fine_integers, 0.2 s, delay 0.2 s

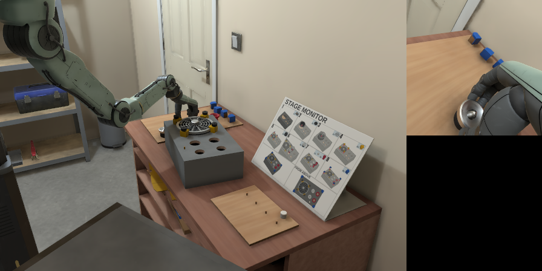R 728 317 47, 0 0 -100, 98 17 0, 46, tips 20 24 149, 31 89 150, 8 88 150, -13 49 74. Base. Camera -69 -1046 747, 49 75 -45, 83 -56 -2
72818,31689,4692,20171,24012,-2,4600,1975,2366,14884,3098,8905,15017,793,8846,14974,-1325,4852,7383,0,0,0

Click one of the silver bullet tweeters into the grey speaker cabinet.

72822,31693,5945,20172,24014,-5,3146,2107,4244,14507,2988,7968,14872,793,8026,14756,-1325,4969,6939,-1,0,-1
